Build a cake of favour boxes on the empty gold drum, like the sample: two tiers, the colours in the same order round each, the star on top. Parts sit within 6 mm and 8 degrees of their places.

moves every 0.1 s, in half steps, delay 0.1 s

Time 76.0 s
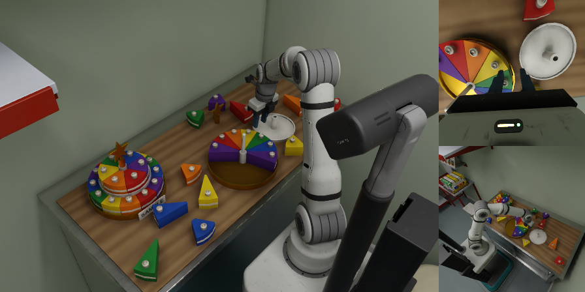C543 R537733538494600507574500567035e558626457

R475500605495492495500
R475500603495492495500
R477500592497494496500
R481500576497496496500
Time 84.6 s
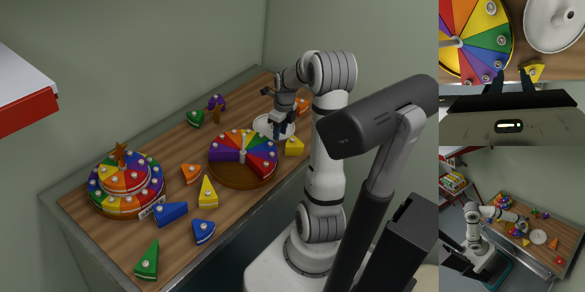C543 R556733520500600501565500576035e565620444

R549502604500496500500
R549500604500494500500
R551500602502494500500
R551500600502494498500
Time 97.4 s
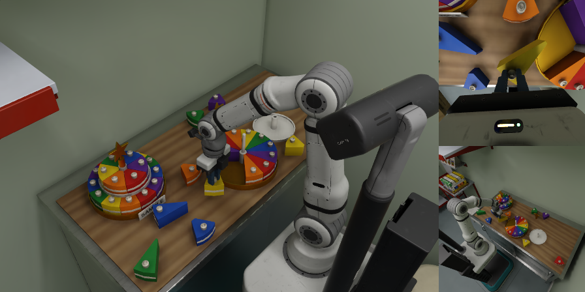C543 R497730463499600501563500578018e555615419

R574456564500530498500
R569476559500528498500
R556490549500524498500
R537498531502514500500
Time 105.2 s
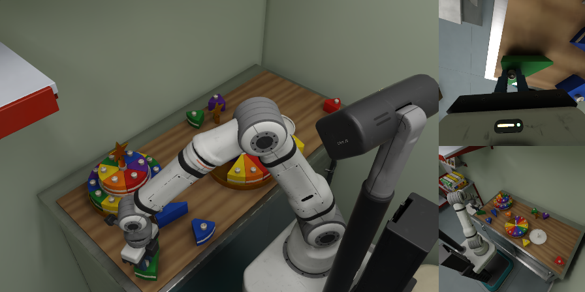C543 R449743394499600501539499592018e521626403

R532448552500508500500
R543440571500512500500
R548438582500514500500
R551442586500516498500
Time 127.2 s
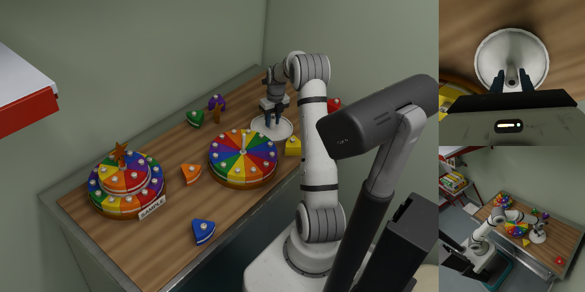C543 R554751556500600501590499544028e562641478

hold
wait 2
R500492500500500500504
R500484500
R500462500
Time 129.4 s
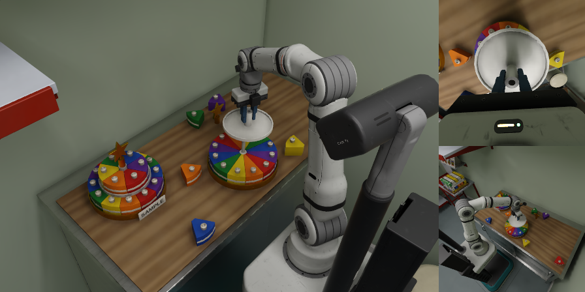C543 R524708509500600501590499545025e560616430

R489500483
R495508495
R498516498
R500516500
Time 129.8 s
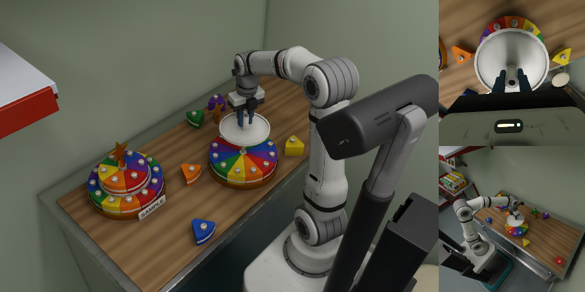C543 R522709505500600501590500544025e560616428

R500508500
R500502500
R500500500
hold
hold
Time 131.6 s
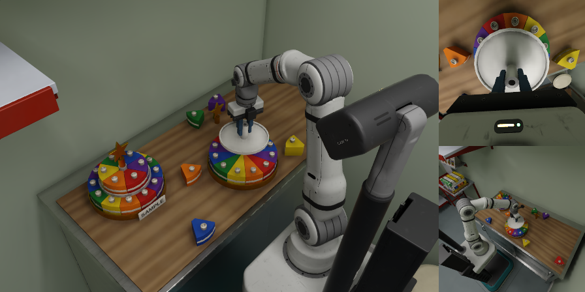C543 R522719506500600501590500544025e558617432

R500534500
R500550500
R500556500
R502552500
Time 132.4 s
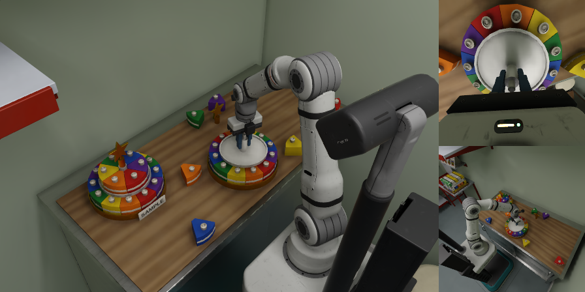C543 R522735506500600501590500544025e554619439

R500506500
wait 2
R500504500500500500510
R500504500500500500509
hold
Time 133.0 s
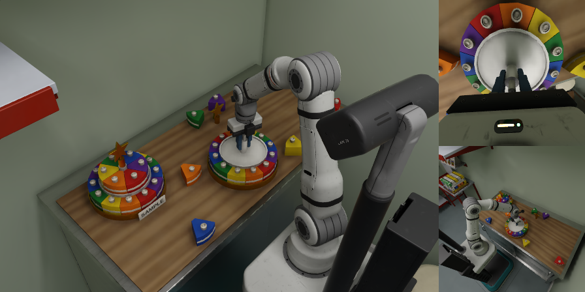C543 R522736506500600501590500545025e554620440

hold
hold
hold
R500492500
R500482500
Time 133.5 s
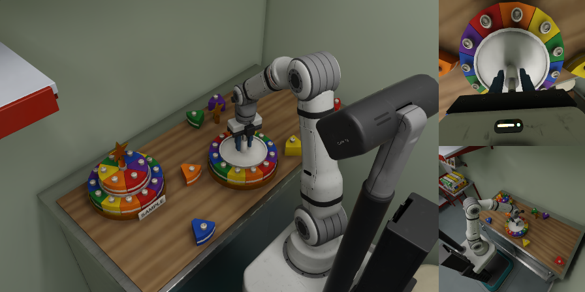C543 R522736506500600500590500545034e554620440

R500460500
R500440500
R498426498
R491424495500496500500
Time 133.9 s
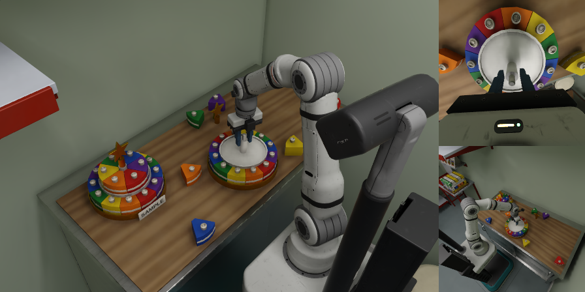C543 R522729506500600501590500545034e556618436

R472440486500492500500
R450462479500486500500
R427482470500480500500
R412494462500474500500
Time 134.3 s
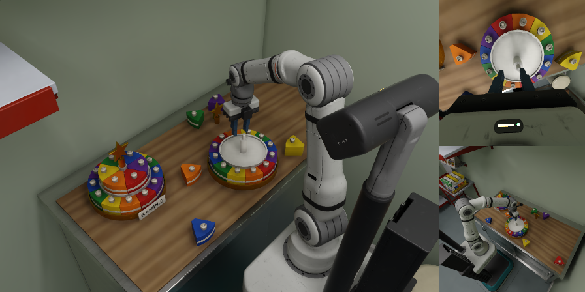C543 R516716503500600501587500549034e557617430

R401504458500472500500
R399510456500472500500
R403526460498472500500
R410546463498474502500
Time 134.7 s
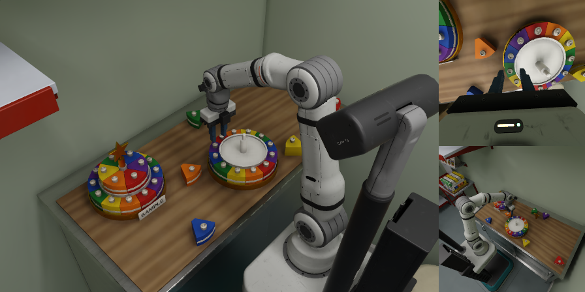C543 R497716495500600501576499565034e551617430

R420566467500478502500
R433574471500482502500
R455570480500486500500
R474558490500492500500
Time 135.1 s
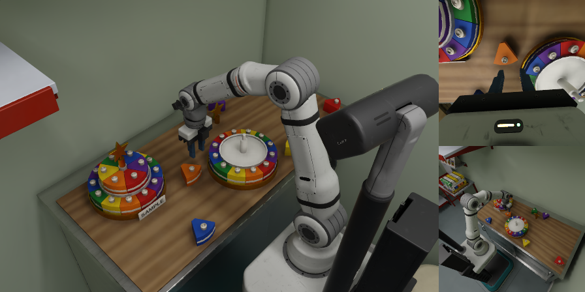C543 R480728487500600501564499577034e540621435

R489534496
R498514498
hold
hold
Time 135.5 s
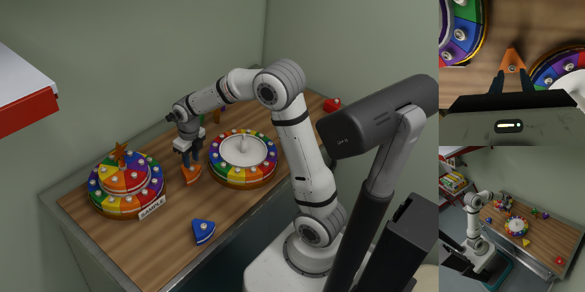C543 R476736486500600501561499579034e535624437

hold
R500512500
R500526500
R500536500
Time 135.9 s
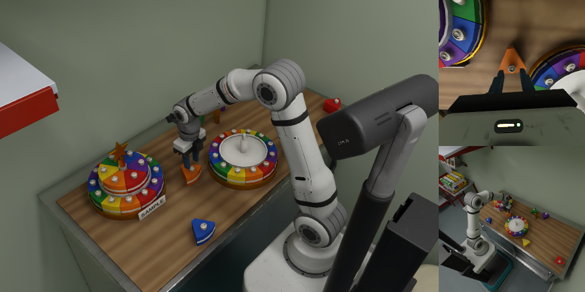C543 R476738486500600501561499579034e534624438

R500534500500500502495
R502526500
R500516500
hold
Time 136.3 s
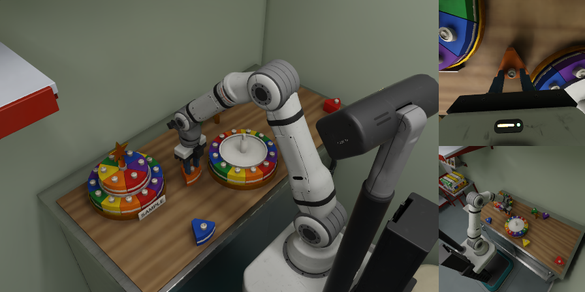C543 R476745486499600501561500579030e532626440

R500502500
R502500500500500500486
hold
hold
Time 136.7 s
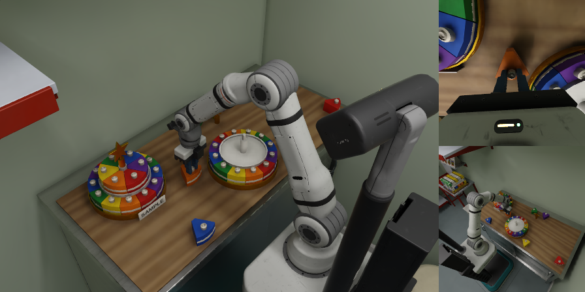C543 R476745486499600501561500579019e531626440

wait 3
R500492500500500500497
R500480500
R503454495500504500500
R513430490500512500500
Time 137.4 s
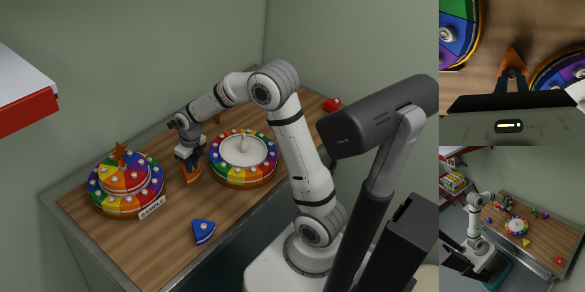C543 R476743486499600501561500579018e532626440

R537412478500530500500
R562406471500550500500
R588406479500568500500
R605414499498580498500
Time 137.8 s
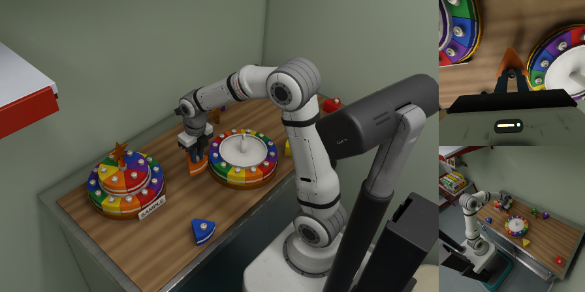C543 R483727482499600501576500565018e544619430

R612434522498586498500
R608456537500588498500
R598480536500578498500
R581494529500564498500
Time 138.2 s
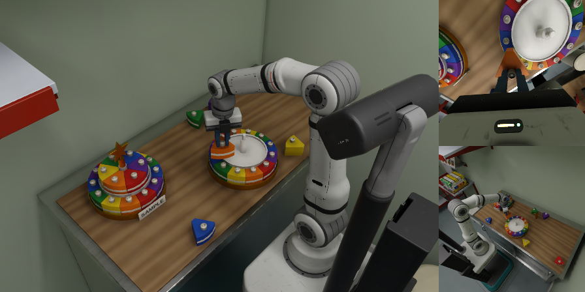C543 R505713485500600501599500511018e559615420

R555500516500542500500
R529502508500522500500
R510510503500510498500
R502518502
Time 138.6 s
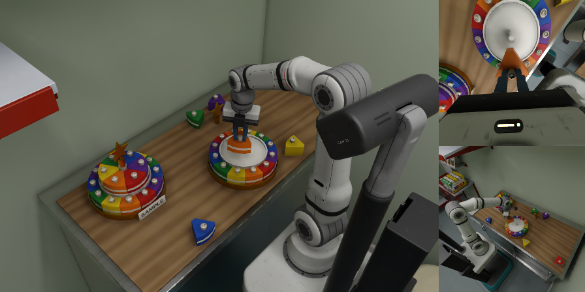C543 R518712489499600500598501478018e563614418

R500516500
R500508500
hold
hold
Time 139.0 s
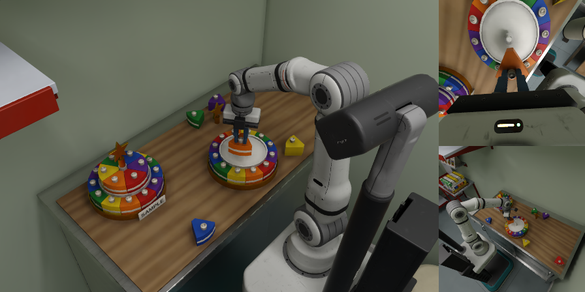C543 R518715489500600500597500476018e562614419

R500500500
hold
R502502500
R500508500
R500516500
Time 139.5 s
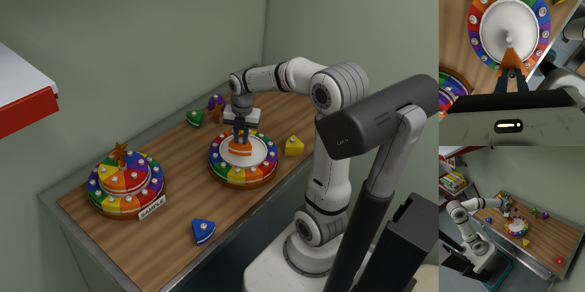C543 R518715489500600500597500476018e562614419

R500526500
R500534502502500502500
R503534504
R503530506
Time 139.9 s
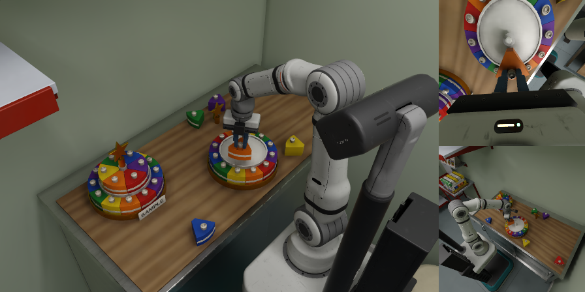C543 R518721490500600501597500476018e561615421

R501526506
R501526504
R500522502
R500518500
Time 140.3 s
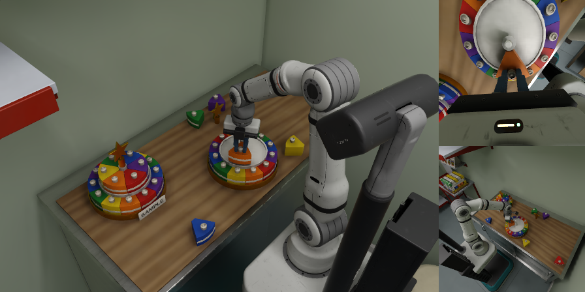C543 R518727491500600501597500476018e559615425

R500512500
R500508500500500500508
hold
hold
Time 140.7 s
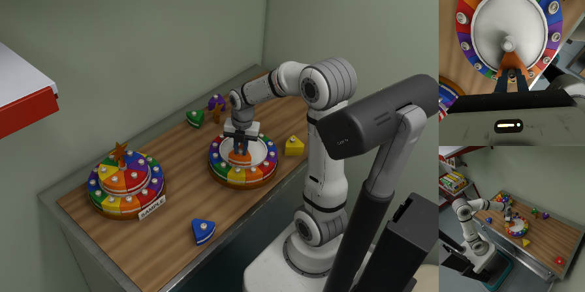C543 R518729491500600501597501476018e558616426

hold
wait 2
R500492500
R500482500
R504468501
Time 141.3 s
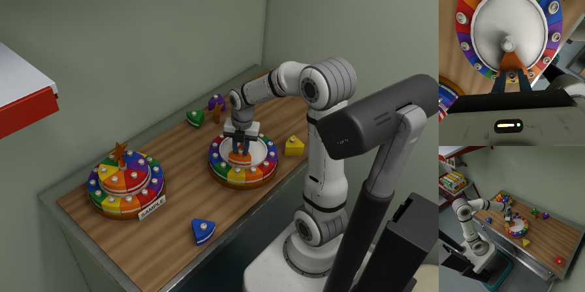C543 R518729491500600501597500476026e558616426

R511462506500498500509
R529470516
R548486523
R571496532500498500500
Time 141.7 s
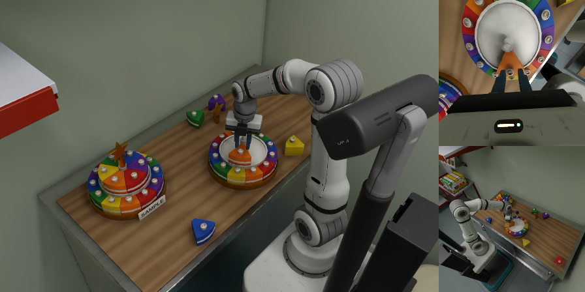C543 R521722492500600501597501477027e561615423

R590500535
R601500538500496498500
R604500537
R603500544500496498500
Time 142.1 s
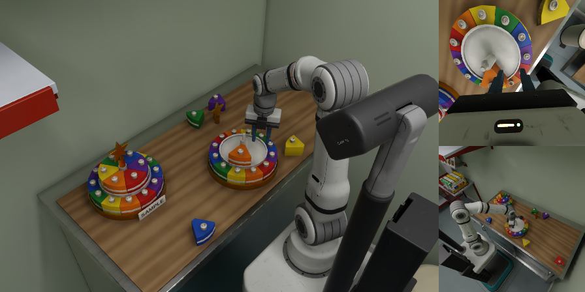C543 R538722499500600501598501479035e564615424

R600502550
R592508561500496500500
R581516569
R563536570500498498500
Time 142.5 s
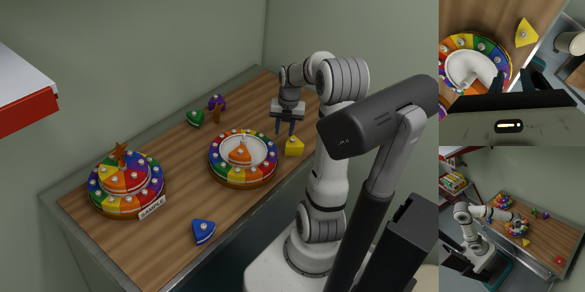C543 R559722510500600501598501481035e567616430

R546556564500498498500
R525562547
R512554527
R505534509
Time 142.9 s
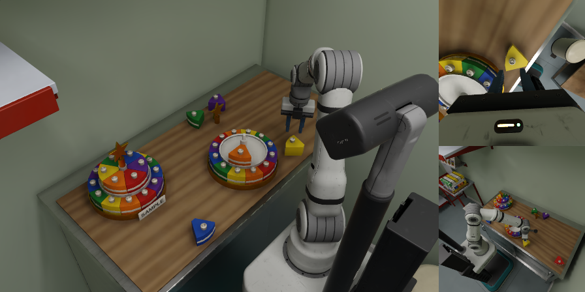C543 R569732522500600500598500483035e569621446

R503516504
hold
R498500500
hold
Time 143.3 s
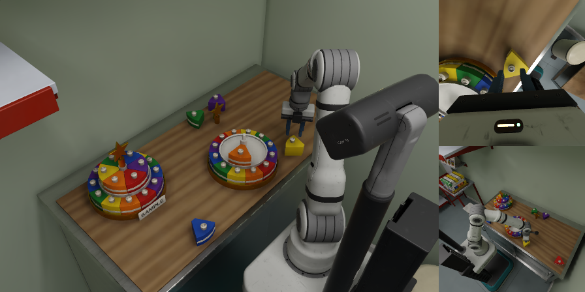C543 R570737524500600500598500483035e569622450

hold
R500512500
R500526500
R500534500500498500500
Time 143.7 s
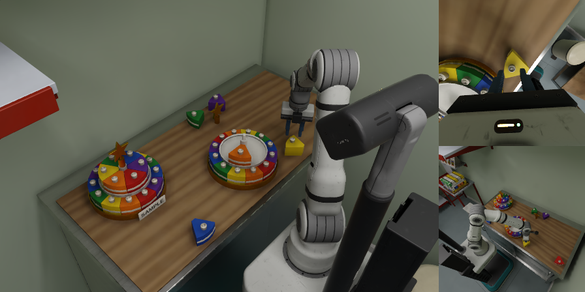C543 R569737524500600500598500483035e569622450

R500534500500498500494
R500526498
R500516498
R500506500
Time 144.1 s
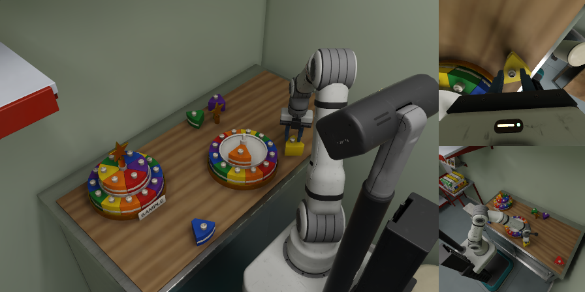C543 R569744524500600500599500484031e569624454

hold
R500500500502500500486
hold
R500500500500500500500
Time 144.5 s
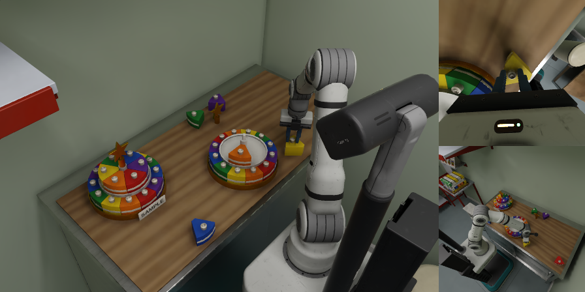C543 R569745524500600501599500483020e569624454

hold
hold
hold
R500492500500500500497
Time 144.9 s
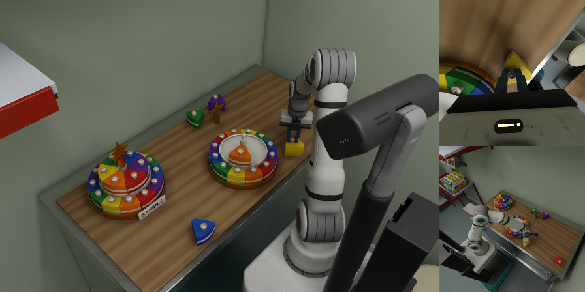C543 R569745524500600501599500483018e569624454

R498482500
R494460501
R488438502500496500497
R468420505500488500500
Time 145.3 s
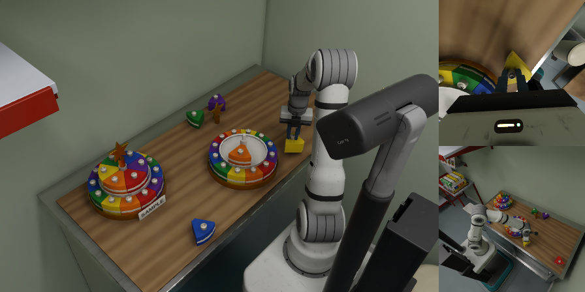C543 R569739524500600501599500484018e569623452

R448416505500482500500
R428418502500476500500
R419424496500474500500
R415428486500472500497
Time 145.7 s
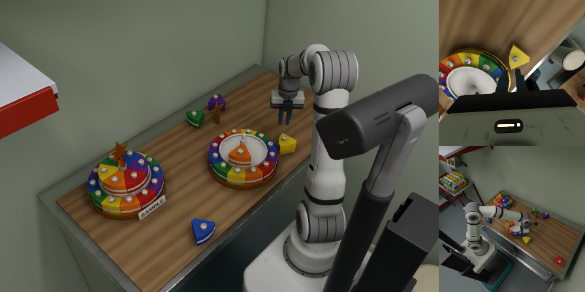C543 R557722524500600501600500498015e566620444

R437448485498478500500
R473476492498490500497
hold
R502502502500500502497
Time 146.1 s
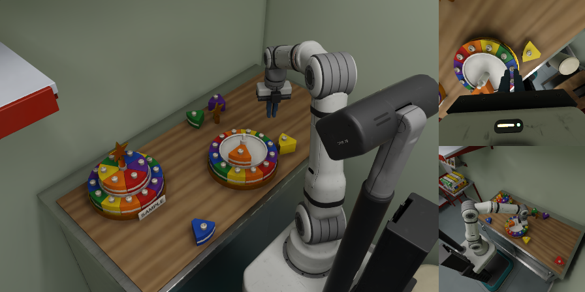C543 R547713522501600501600499510008e563618438

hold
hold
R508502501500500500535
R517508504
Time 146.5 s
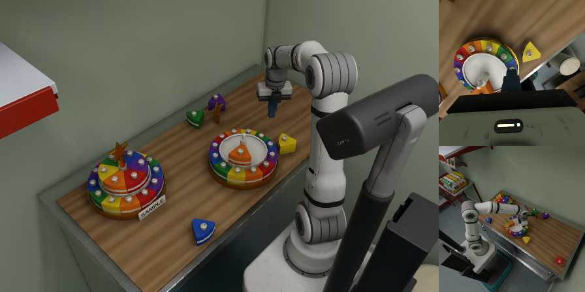C543 R547714522500600501599500510000e563618438

R540526510500498500500
R559548516
R563570517500498500500
R555582514500496500500
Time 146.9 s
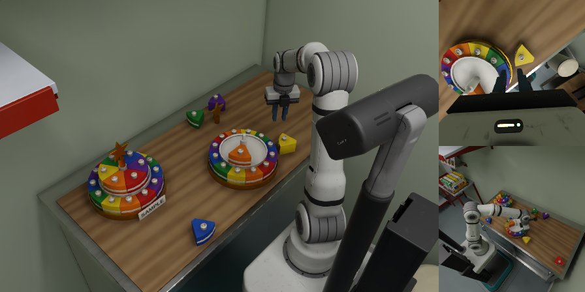C543 R556721525500600501599500511028e565619441

R534578509
R517562504
R504536499
R500516498
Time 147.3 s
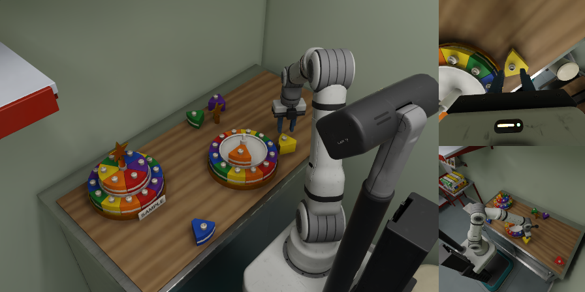C543 R562736526500600500599500513035e566623450

hold
hold
hold
R500512500
R500526500
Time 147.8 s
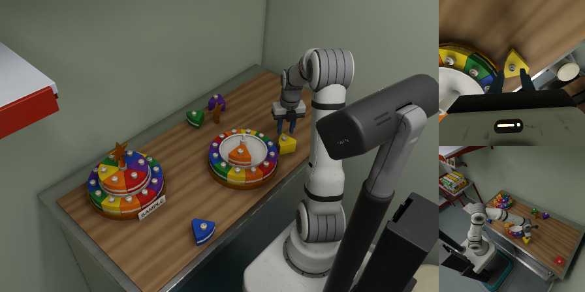C543 R562737526500600501599500513035e566623451

R500536500
R500534500500500500494
R502526498
R502516500
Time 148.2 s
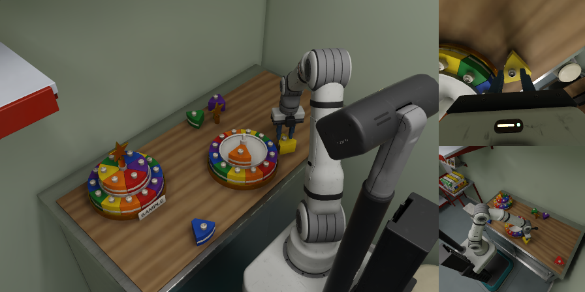C543 R562744526500600501599500513031e566625455

R500506500
hold
R500500500500500500486
hold
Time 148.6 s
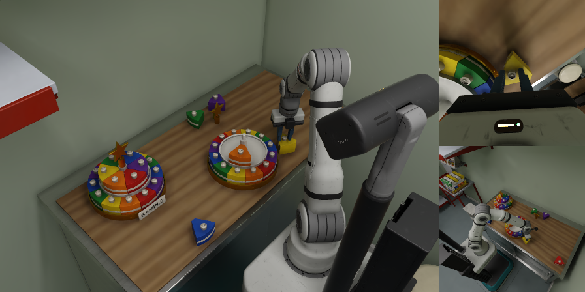C543 R562745526500600501599500513025e566625456

R500500500
hold
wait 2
R500494500500500500497
R500484500
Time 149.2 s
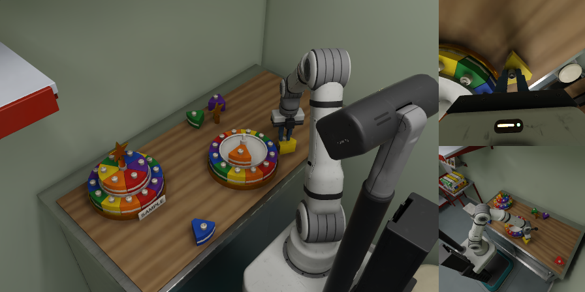C543 R562745526500600501599500513018e566625456

R500462500
R498440498
R489422494500498500500
R474414488500494500500
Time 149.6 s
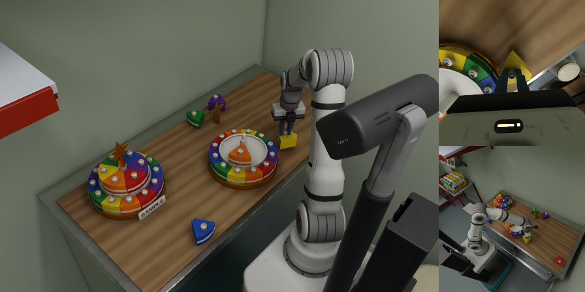C543 R562736526500600501599500513018e566623452

R455414480500488500500
R439418472500484500500
R428424466500482500500
R422430465500480500500
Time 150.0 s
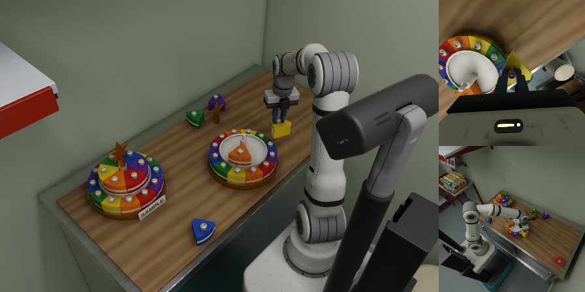C543 R552718521500600501598500522018e564619440

R418438463498478500497
R414446462498476500500
R409462461500476500497
R405480457500474500500
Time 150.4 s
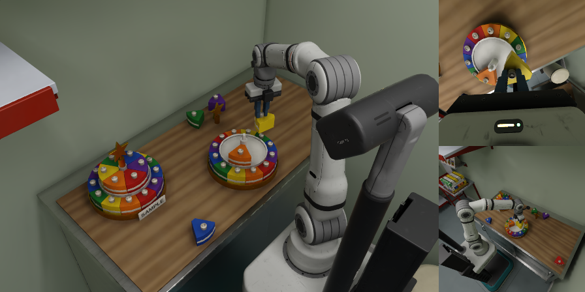C543 R534706513500600501593499537018e562616431

R401494456498474500500
R403500458498476502500
R416502464500478502500
R433504469500482502500
